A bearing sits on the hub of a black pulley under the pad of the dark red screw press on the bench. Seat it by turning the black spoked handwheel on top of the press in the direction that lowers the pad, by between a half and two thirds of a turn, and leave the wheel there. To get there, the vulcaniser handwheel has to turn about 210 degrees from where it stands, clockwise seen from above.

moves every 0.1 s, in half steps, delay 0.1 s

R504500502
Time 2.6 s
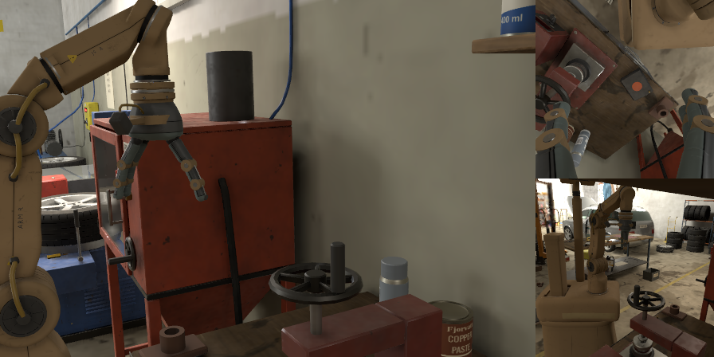C510 R461539426500600500405500531106t500437622i510562623m490562623e422513407

R506500501502506499500t500506500i500494500m500494500
R510500500504516495500t500512500i500489500m500489500
R515502496507526492500t500511500i500489500m500489500
R519502493510536490500t500509499i500490499m500490499
R525502493516548488500t500507499i500490499m500490499
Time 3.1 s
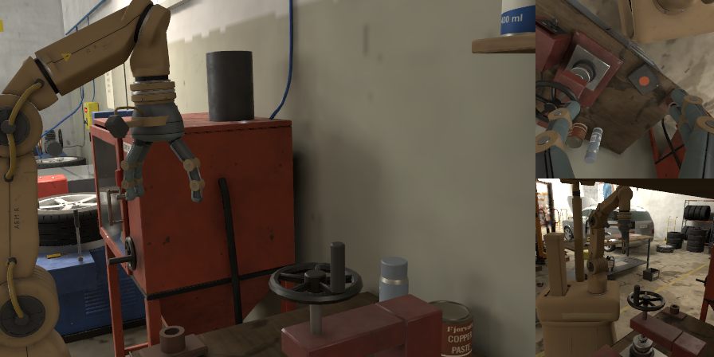C510 R463540425506600505413503549086t500449623i510550624m490550624e420513405

R529502492519558485500t500506500i500489500m500489500
R534502489525568486500t500506500i500488500m500488500
R536502487532574486500t500506500i500488500m500488500
R539504488536576487500t500507500i500488500m500488500
R540504487541576491500t500508500i500495500m500495500
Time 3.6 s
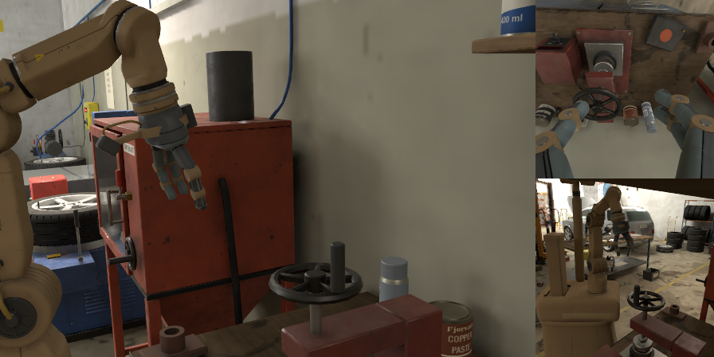C510 R471540423524595519454494588062t500457622i510534623m490534623e414513404

R540504487544576494500t500509500i500495500m500495500
R540504487548574496500t500509500i500496500m500496500
R541504488553572500500t500505500
R541504488557568502500t500505500
R541504488558564503500t500501500
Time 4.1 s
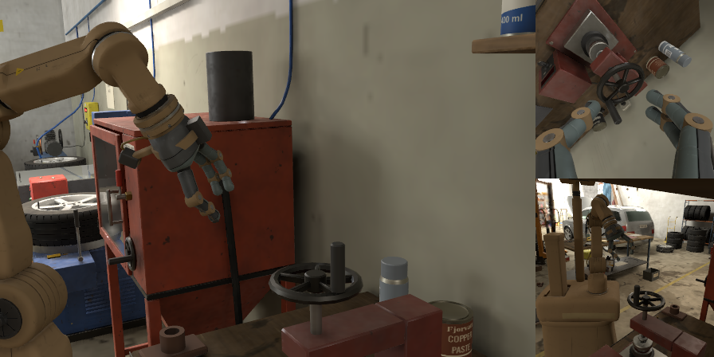C510 R483541419546582535519452586044t500468622i510527623m490527623e408514406

R540504489561562506500t500508499i500494499m500494499
R540506489566560510500t500503500i500499500m500499500
R541506488569556510500t500506499i500496499m500496499
R541506488570550512500t500499500i500502500m500502500
R541504488574546514500
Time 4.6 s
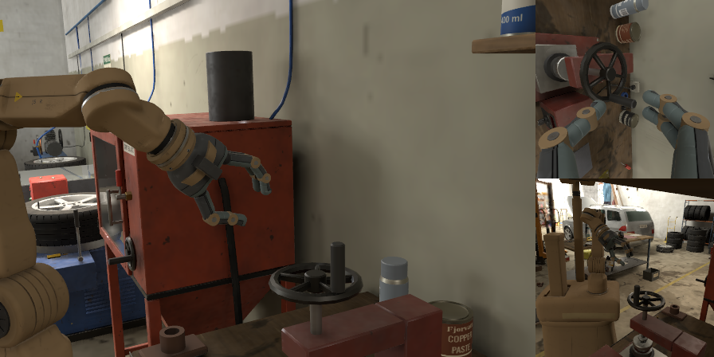C510 R494542415564560548558421521035t500475622i510524623m490524623e409514409

R540504487575542515500
R540506487576538517500
R540506489577532518500
R540506489576528520500
R537506489570522519500
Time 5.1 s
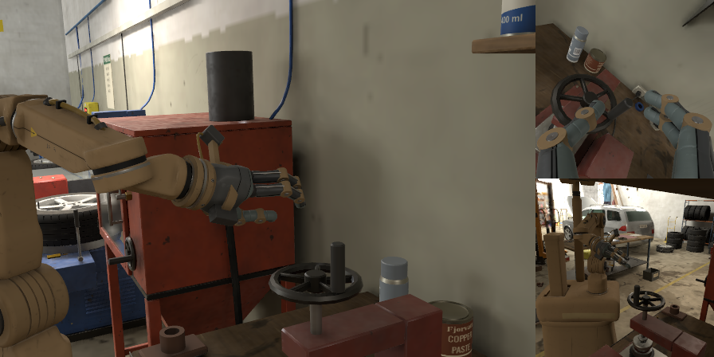C510 R504543411575532557564446446039t500473622i510526623m490526623e416513406

R532504493562516515500
R528504494553512512500
R522504496544508511500
R518502497535506509500
R513502497525504506500
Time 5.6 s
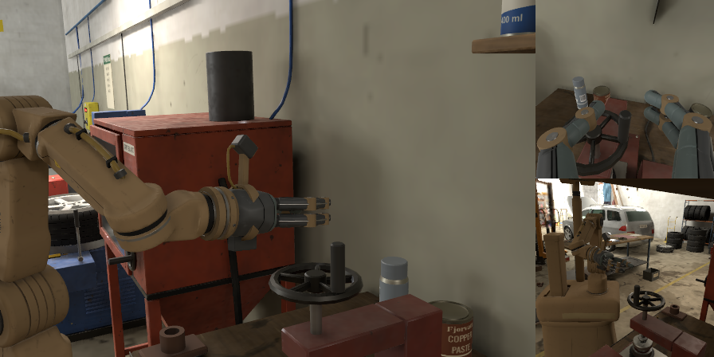C510 R512543409579512559561491421039t500473622i510526623m490526623e425514401

R508502501514502505500
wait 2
R501500502500500500500
hold
R506500505t500503500i500497500m500497500
R518500517500498500500t500505500i500496500m500496500
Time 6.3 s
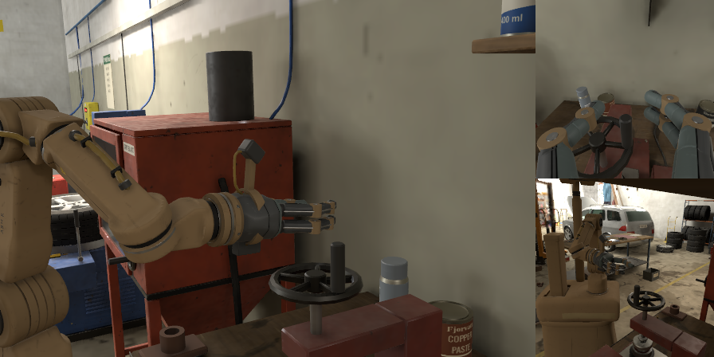C510 R513543408580509559560500420039t500473622i510526623m490526623e427514400

R531498527500496500500i500496500m500496500
R540498532500496500500t500504500i500496500m500496500
R544502537500494500500t500504500i500496500m500496500
R545510539500492500500t500504500i500496500m500496500
R541516537499492498500t500504500i500496500m500496500
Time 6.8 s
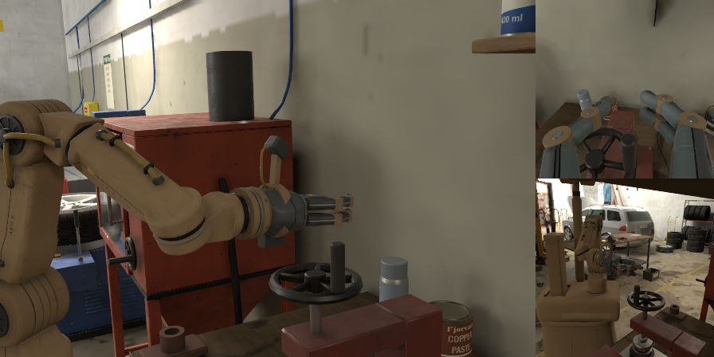C510 R521543415578509562563501422027t500479622i510521623m490521623e433515399

R533526530499492498500t500504500i500496500m500496500
R524534522500492500500t500504500i500496500m500496500
R517542515t500504500i500496500m500496500
R509546508t500504500i500496500m500496500
R504546505t500504500i500496500m500496500
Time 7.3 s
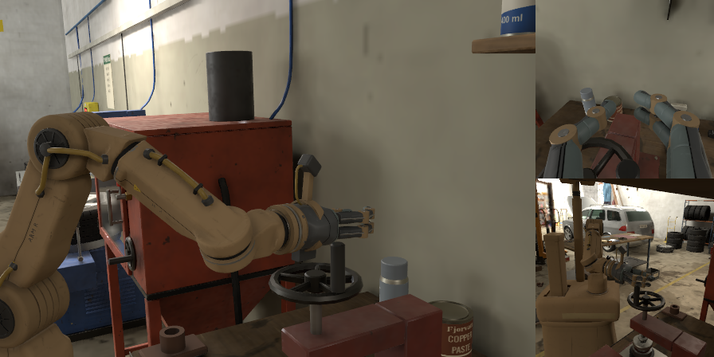C510 R529551422573509568568500427016t500485622i510515623m490515623e443519397

R502542503t500504500i500496500m500496500
R501536502t500504500i500496500m500496500
R497528500t500504500i500496500m500496500
R481518492t500504500i500496500m500496500
R467506483t500504500i500496500m500496500
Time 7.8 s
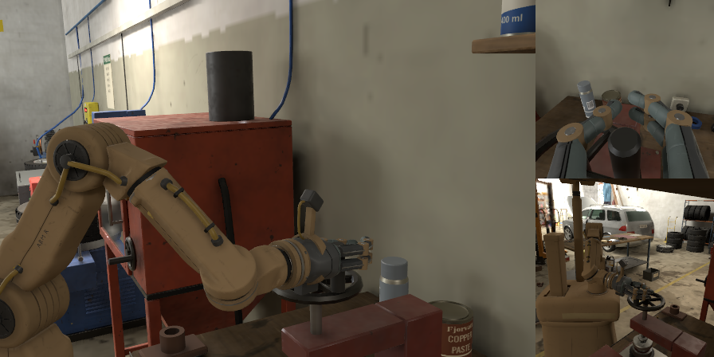C510 R529562422573508567568500426004t500491622i510510623m490510623e449522396

R466502486t500504500i500496500m500496500
R469502499t500503500i500496500m500496500
R465502507t500503499i500498499m500498499
R455504517t500510494i500490495m500489495
R449504529t500518488i500481490m500480490
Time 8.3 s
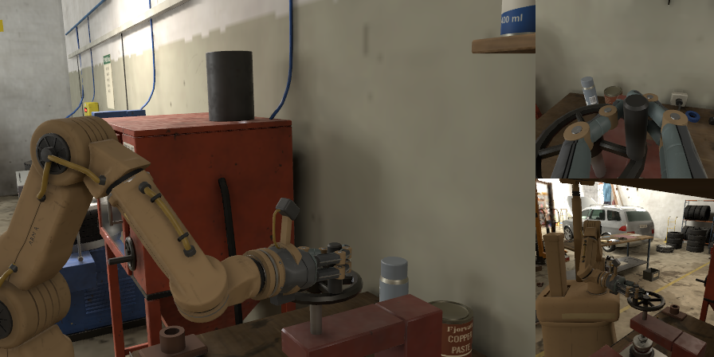C510 R521563419574509567567500426000t500496622i510510624m490511625e444520395

R452502542t500519486i500478488m500477488
R464502548t500512492i500485492m500484492
R475502552t500505497i500492496m500491496
R487504561t500499501i500498500m500497499
R495504569t500493504i500503502m500502502
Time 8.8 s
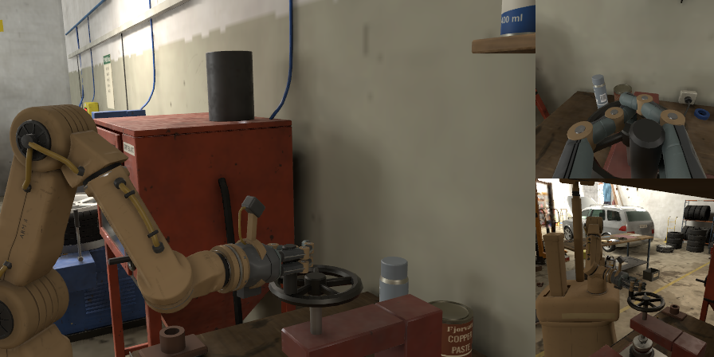C510 R510563428574509567567500426000t500503617i510502620m490502621e437517400

R505504572t500493503m500502501
R512502571
R520502565
R527504558
R535504549m500501500
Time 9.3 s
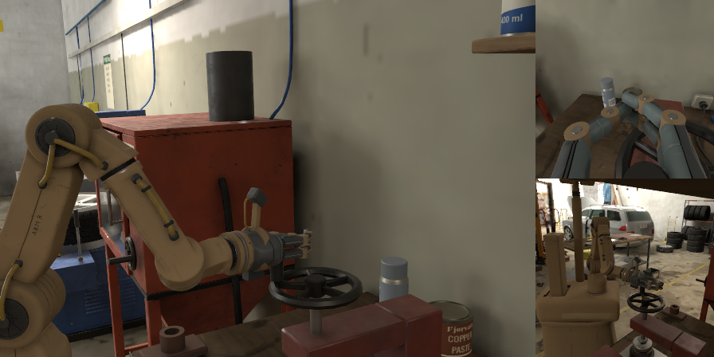C510 R512564445573509568568500427000t500499619i510504622m490504622e439517406

R547504537
R551504524
R551502511
R547502502
R540502499t500498501
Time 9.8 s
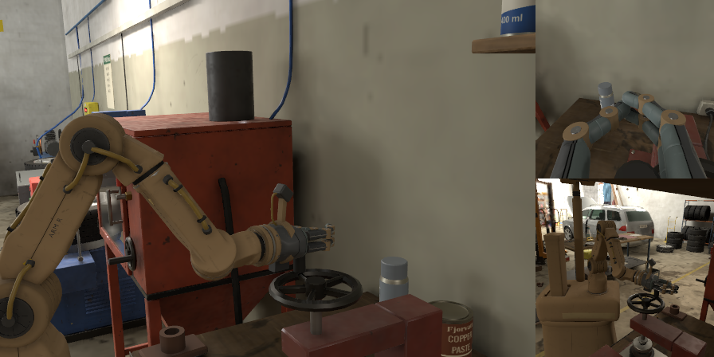C510 R523565454574509567567500426000t500498619i510505622m490505622e446521410

R530502500t500499501m500499500
R523504500
Rt500510496i500492496m500491496
R508502504t500518489i500485492m500485492
Rt500517489i500485492m500485492
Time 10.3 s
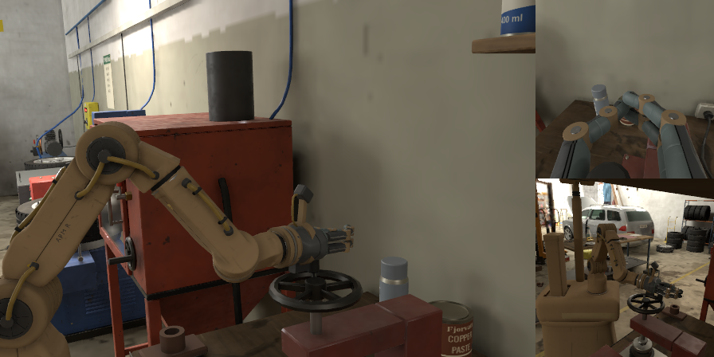C510 R529565453573509567568500426000t500498620i510504622m490504622e450523409

Rt500509494i500491496m500491496
R504498505t500504497i500495498m500495498
R499486506t500487506i500512505m500512505
R496470505t500455509i500541507m500537507
R495450504t500440504i500552504m500551504
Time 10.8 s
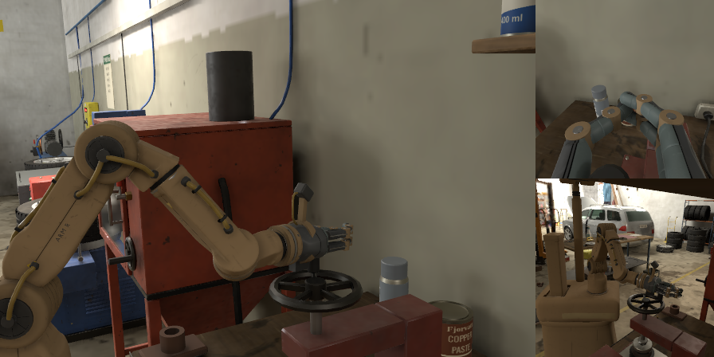C510 R529564453573508567568500426000t500499619i510504622m490503623e449522409

R492434499t500450498i500541500m500549498
R481426485t500473494i500529494m500532494
R467430470t500488496
R450442455t500496498m500505497
R440454445t500498499m500502499
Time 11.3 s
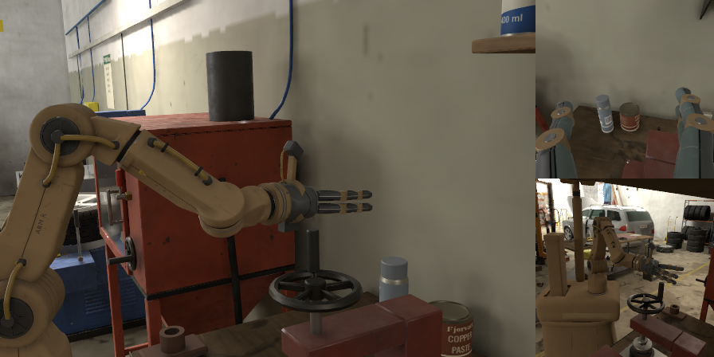C510 R523545448573509567568500426106t500437623i510560624m490562624e432515406

R439470444
R442484448
R456492463
R473498478
R490500490
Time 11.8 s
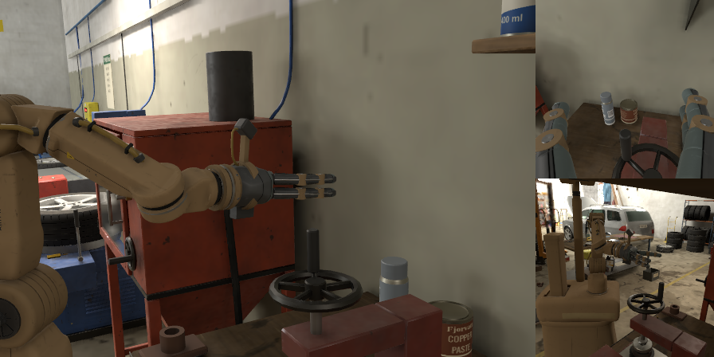C510 R507539434574509567567500426106t500436622i510563623m490563623e417513405

hold
hold
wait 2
R502502503
R505502504
hold
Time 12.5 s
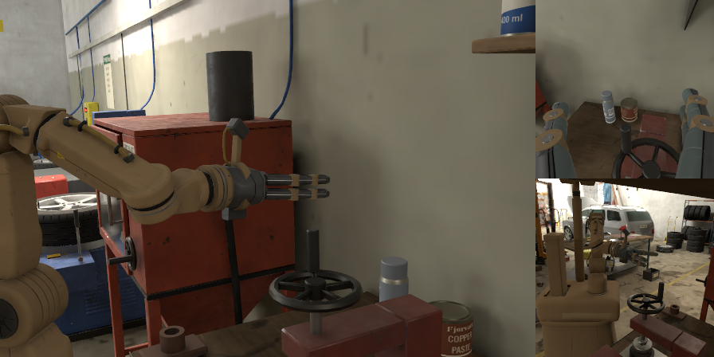C510 R506539433573509567568500426106t500436622i510563623m490563623e417513405

hold
hold
hold
hold
hold
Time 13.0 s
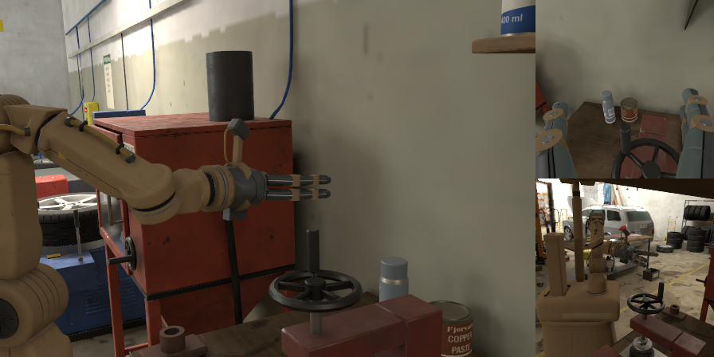C510 R507539433573509567568500426106t500436622i510563623m490563623e417513405

hold
hold
hold
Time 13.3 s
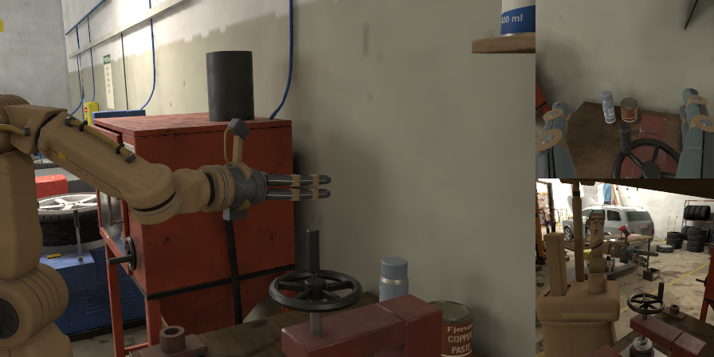C510 R507539433573509567568500426106t500436622i510563623m490563623e417513405

hold
hold
hold
hold
hold
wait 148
done
